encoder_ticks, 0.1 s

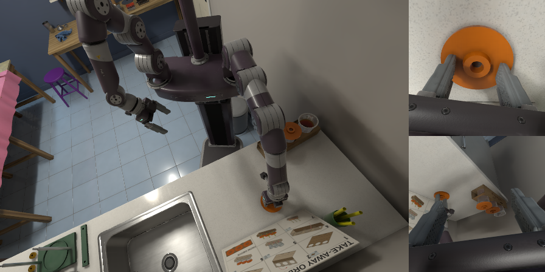R joints 11 8 14 137 -131 -43 31, 288 -117 347, -5 53 -85, -100 -8 1, 94. L joints 20 91 -8 69 0 24 0, 526 354 21, 6 2 -100, -33 94 0, 60. Torso joints 973. Base. Camera 723 231 998, -48 -22 -85, -12 98 -18
2177,2142,2206,3610,559,1564,2397,94,2271,3086,1955,2832,2051,2327,2043,60,973,0,0,2048

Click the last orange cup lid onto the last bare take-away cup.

2175,2143,2205,3608,558,1563,2400,94,2271,3089,1956,2830,2052,2325,2041,60,972,0,0,2048
